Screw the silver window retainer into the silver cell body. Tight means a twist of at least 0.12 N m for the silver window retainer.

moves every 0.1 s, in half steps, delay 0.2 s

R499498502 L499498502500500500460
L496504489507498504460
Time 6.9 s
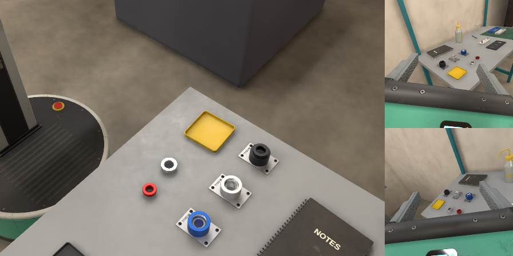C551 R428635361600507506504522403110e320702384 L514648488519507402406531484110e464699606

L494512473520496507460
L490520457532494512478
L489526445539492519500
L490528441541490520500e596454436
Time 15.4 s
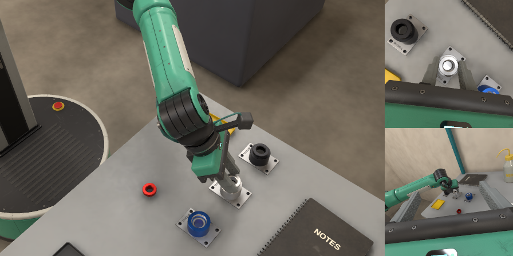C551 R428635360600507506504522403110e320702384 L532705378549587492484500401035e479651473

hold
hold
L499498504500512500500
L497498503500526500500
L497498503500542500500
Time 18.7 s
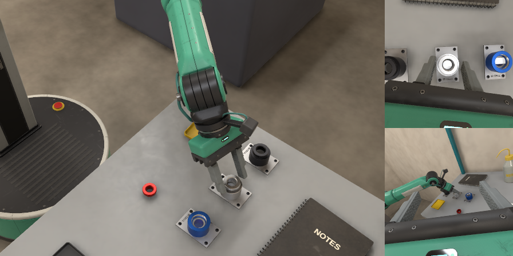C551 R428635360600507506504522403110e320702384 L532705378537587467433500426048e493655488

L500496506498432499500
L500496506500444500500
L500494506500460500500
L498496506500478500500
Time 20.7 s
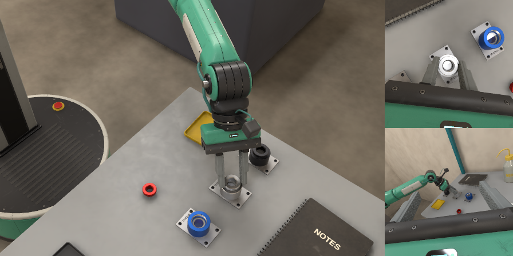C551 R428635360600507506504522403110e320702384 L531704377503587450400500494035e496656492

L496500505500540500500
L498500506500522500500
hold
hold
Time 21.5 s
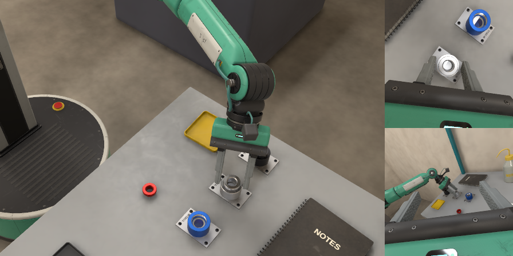C551 R428635360600507506504522403110e320702384 L531705377493587451401500514048e494655489

L499498504498428499500
L502498504498422499500
L502496504498420499500e486500482
L502496504498422499500
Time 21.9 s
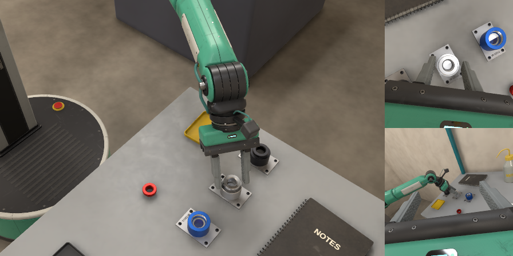C551 R428635360600507506504522403110e320702384 L531705377516587453405501470048e497656493

L502498504499420502500
L503496505500420500500
L502494507498426499500
L499496507498432499500
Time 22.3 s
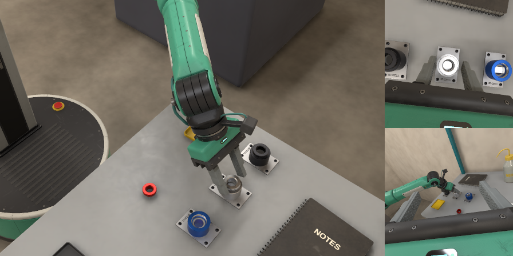C551 R428635360600507506504522403110e320702384 L532705378541587473445500417048e490654485

L499496507500444500500
L500496506501460498500
L500498506500478500500
L498498506
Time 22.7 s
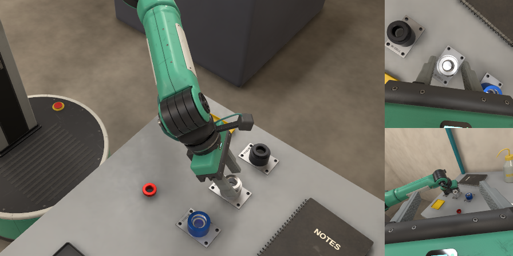C551 R428635360600507506504522403110e320702384 L532704378549587490481500402048e481651475

hold
hold
L497498503500516500482
L496498502500534500500
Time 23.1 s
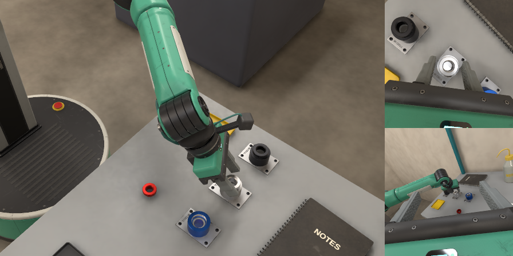C551 R428635360600507506504522403110e320702384 L532705378549587493487500401048e477649471

L499500504500550500500
L499500502500562500500
L497500500502572501500
L496502502502578501500
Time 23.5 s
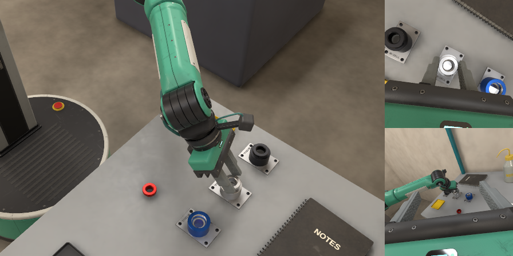C551 R428635360600507506504522403110e320702384 L532704378544586477453500411035e489653483

L496502502500578500500
L496502502502578501500
L494502500502580501500
L493502502500580500500
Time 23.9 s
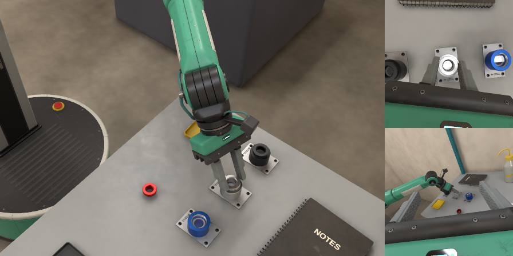C551 R428635360600507506504522403110e320702384 L531704377524587456412500453035e496655492

L495502503500574500500
L495500503501568498500
L497500503501554498500
L497500503500540500500
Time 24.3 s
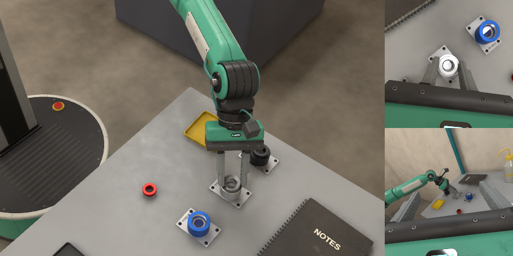C551 R428635360600507506504522403110e320702384 L531704377496587450400500508035e495655490

L497500503500522500500
hold
hold
L499500504500484500513
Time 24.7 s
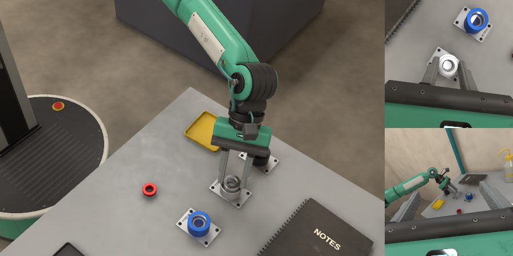C551 R428635360600507506504522403110e320702384 L530704377487587452403500526035e491652485

L500500503500466500500
L502500504500450500500
L499498504498438499500e517516529
L499496504498430499500
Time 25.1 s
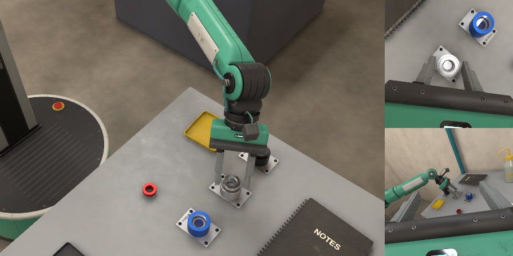C551 R428635360600507506504522403110e320702384 L531705377495587451400500509048e494654489

L502496504498422499500
L503498503500420500500
L502498504500420500500
L502496504498420499500
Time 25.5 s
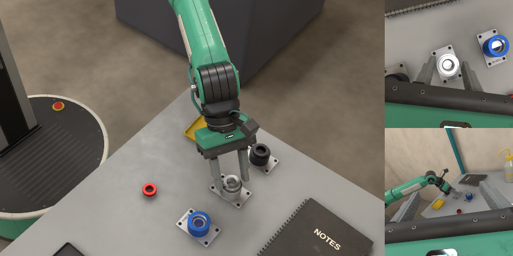C551 R428635360600507506504522403110e320702384 L531705377523587456410501456048e497655493

L502496507498420499500
L502496507498426499500
L502496507498432499500
L500496506500446500500
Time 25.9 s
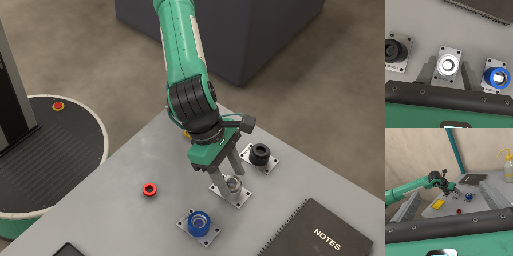C551 R428635360600507506504522403110e320702384 L532705378545587478457500410048e488652481

L498496506500460500500
L498496506500478500500
hold
hold
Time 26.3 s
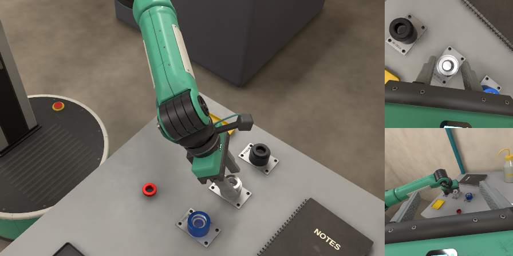C551 R428635360600507506504522403110e320702384 L532705378549587493487500401048e478649471

hold
L497498503500516500482
L497498503500532500500
L500500506500548500500
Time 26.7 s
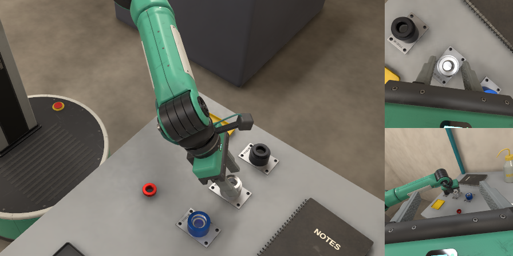C551 R428635360600507506504522403110e320702384 L532704378549587493485500401048e477649471

L499500502500562500500
L497502500500572500500e546524556
L497502500502578501500
L496502502502580501500
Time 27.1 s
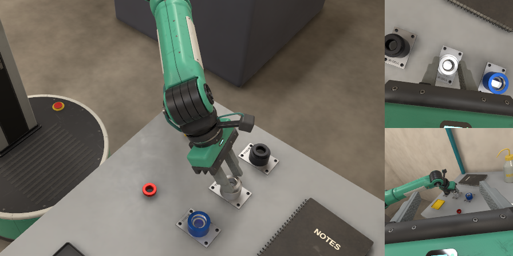C551 R428635360600507506504522403110e320702384 L532704378543586474448500415035e489652482

L496502502502580501500
L496502502502580501500
L495502503500580500500
L495500503500576500500
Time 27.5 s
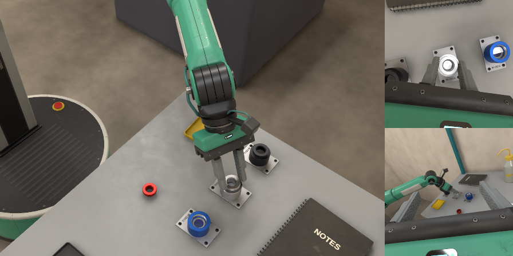C551 R428635360600507506504522403110e320702384 L531704377517587453406500466035e497655493

L495500503500568500500
L496500502501554498500
L497500503500540500500
L497500503500522500500
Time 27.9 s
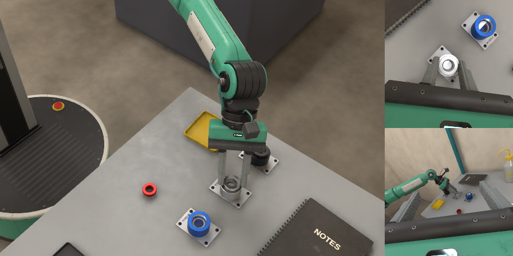C551 R428635360600507506504522403110e320702384 L531704377494587450401500512035e495655491

hold
hold
L499500504500486500513
L500500503500468500500
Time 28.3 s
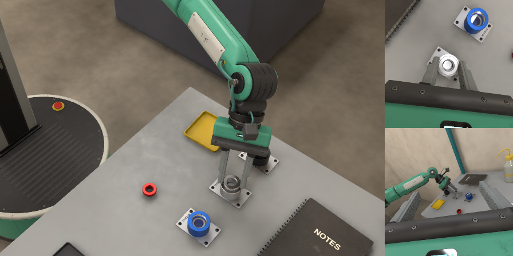C551 R428635360600507506504522403110e320702384 L530704377487587452403500526035e491652485

L500500503498450499500
L499498504498438499500
L500498506498428499500e510508516
L502496504500422500500
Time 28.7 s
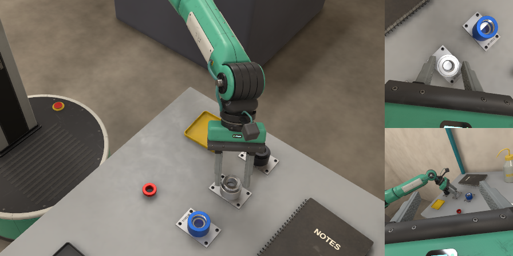C551 R428635360600507506504522403110e320702384 L531705377505587450400500491048e497655493

L502496504500420500500
L503496503498420499500
L502498504498420499500
L502498507498422499500
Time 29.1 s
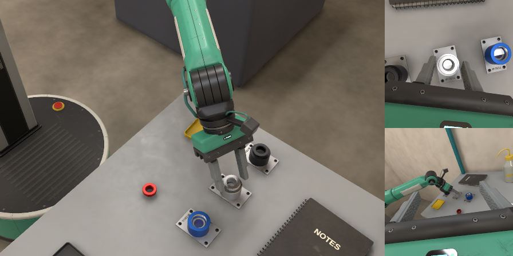C551 R428635360600507506504522403110e320702384 L531704378529587460418500443048e496654492

L502496507498426499500
L500496506498432499500
L500496506500444500500
L500496506500460500500
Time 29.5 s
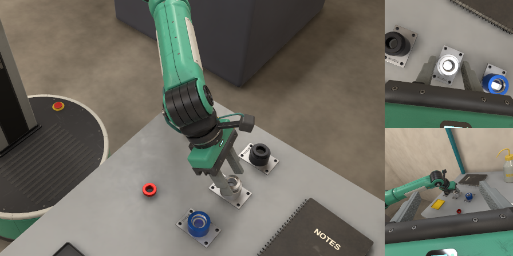C551 R428635360600507506504522403110e320702384 L532705378547586481463500407048e488652482

L499496504500478500500
L498496506
hold
hold
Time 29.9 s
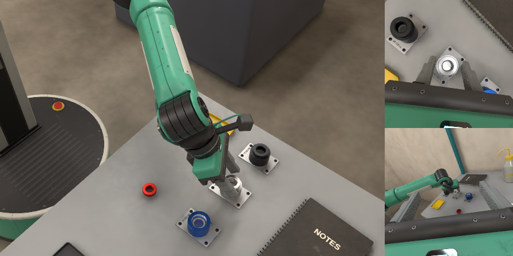C551 R428635360600507506504522403110e320702384 L532704378549587494487500401048e477648471

hold
hold
L497498503500516500481
L499498504500532500500
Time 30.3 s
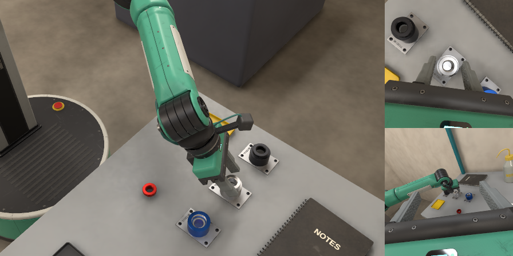C551 R428635360600507506504522403110e320702384 L532705378549587494487500401048e477648471

L500500506500550500500
L499500502499562502500
L497500500499572502500
L496500502502578501500
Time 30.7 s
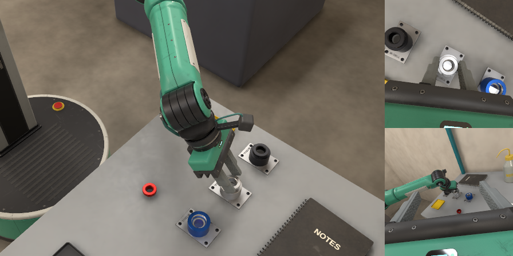C551 R428635360600507506504522403110e320702384 L532704378544587477454500411035e489651482

L496500502502580501500
L496500502500582500500
L495500503500580500500
L495500503501578498500
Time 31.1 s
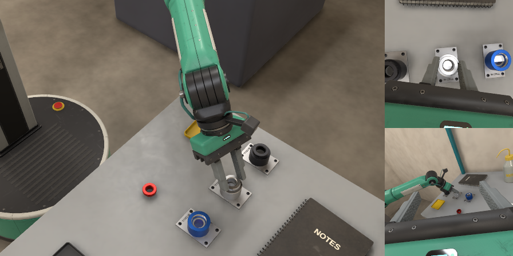C551 R428635360600507506504522403110e320702384 L531704377523587456412500453035e497654493

L495500503501576498500
L495500503500568500500
L496500505500554500500
L497498503501540498500
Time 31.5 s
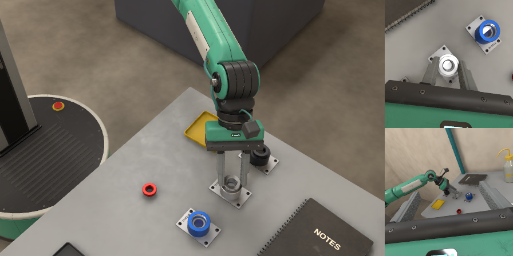C551 R428635360600507506504522403110e320702384 L531704377496586450400500507035e495654491

L499498504501522498500
L499498504
hold
hold
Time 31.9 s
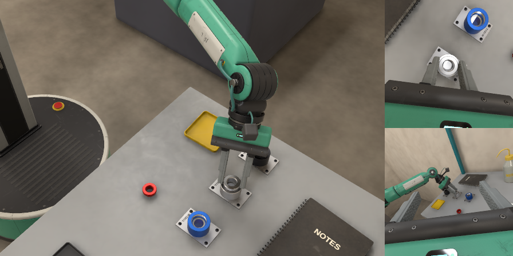C551 R428635360600507506504522403110e320702384 L530704377487587452403500526035e492651485

L499498504500484500513
L499500504500468500500
L500500503498452499500e519520530
L502498504498438499500
L500498503498428499500
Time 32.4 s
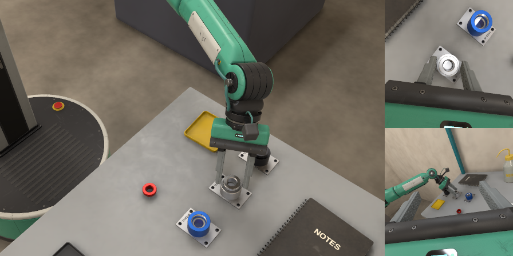C551 R428635360600507506504522403110e320702384 L531704377493587451401500514048e494653489

L502496504498422499500
L502496504499420502500
L502498504499420502500
L502498504498420499500
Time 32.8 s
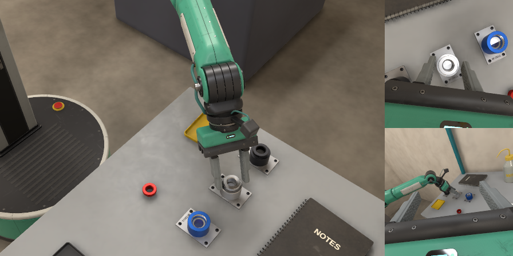C551 R428635360600507506504522403110e320702384 L531704378523587455410501456048e497653492

L502496507498420499500
L500494506500424500500
L500496506500432500500
L499496504498446499500
